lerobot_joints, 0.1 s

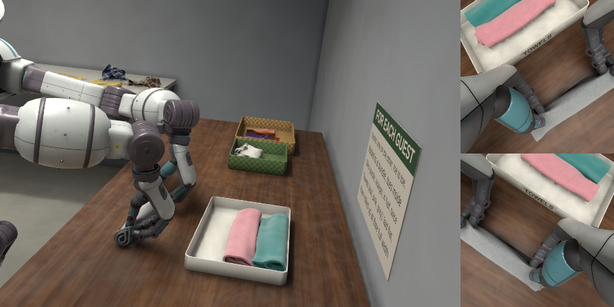R joints 135 45 -108 73 106 -76 24, 832 -304 846, -57 10 -81, 82 9 -57, 1, tips 22 43 154, 30 66 155, 6 65 155. L joints 114 7 -69 61 75 -94 45, 840 -123 846, -58 -6 -81, -81 15 57, 2, tips 22 -44 154, 30 -66 155, 6 -66 154. Torso joints 290. Base. Camera 1151 -1237 1402, -10 94 -33, 99 14 9
{"right_j1.pos": 135.5, "right_j2.pos": 44.5, "right_j3.pos": -107.9, "right_j4.pos": 73.1, "right_j5.pos": 106.1, "right_j6.pos": -76.5, "right_j7.pos": 24.5, "right_grip.pos": 1, "right_thumb_x.pos": 22.0, "right_thumb_y.pos": 43.3, "right_thumb_z.pos": 153.7, "right_index_x.pos": 29.6, "right_index_y.pos": 65.5, "right_index_z.pos": 155.0, "right_middle_x.pos": 5.9, "right_middle_y.pos": 64.6, "right_middle_z.pos": 154.5, "left_j1.pos": 114.4, "left_j2.pos": 7.3, "left_j3.pos": -68.8, "left_j4.pos": 61.0, "left_j5.pos": 74.5, "left_j6.pos": -94.0, "left_j7.pos": 45.2, "left_grip.pos": 1, "left_thumb_x.pos": 21.9, "left_thumb_y.pos": -43.6, "left_thumb_z.pos": 153.9, "left_index_x.pos": 29.6, "left_index_y.pos": -65.9, "left_index_z.pos": 155.0, "left_middle_x.pos": 6.1, "left_middle_y.pos": -65.6, "left_middle_z.pos": 154.2, "t1.pos": 289.6, "forward.pos": 0.0, "left.pos": 0.0, "turn_left.pos": 0.0}

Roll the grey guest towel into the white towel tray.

{"right_j1.pos": 134.4, "right_j2.pos": 42.8, "right_j3.pos": -108.0, "right_j4.pos": 69.6, "right_j5.pos": 107.2, "right_j6.pos": -76.9, "right_j7.pos": 22.6, "right_grip.pos": 0, "right_thumb_x.pos": 22.6, "right_thumb_y.pos": 58.8, "right_thumb_z.pos": 148.9, "right_index_x.pos": 28.9, "right_index_y.pos": 55.7, "right_index_z.pos": 151.1, "right_middle_x.pos": 6.3, "right_middle_y.pos": 59.3, "right_middle_z.pos": 151.9, "left_j1.pos": 114.3, "left_j2.pos": 6.2, "left_j3.pos": -68.9, "left_j4.pos": 57.5, "left_j5.pos": 74.7, "left_j6.pos": -93.3, "left_j7.pos": 43.0, "left_grip.pos": 0, "left_thumb_x.pos": 22.7, "left_thumb_y.pos": -60.0, "left_thumb_z.pos": 148.9, "left_index_x.pos": 29.7, "left_index_y.pos": -56.8, "left_index_z.pos": 151.5, "left_middle_x.pos": 6.4, "left_middle_y.pos": -61.2, "left_middle_z.pos": 152.2, "t1.pos": 290.8, "forward.pos": 0.0, "left.pos": 0.1, "turn_left.pos": 0.0}
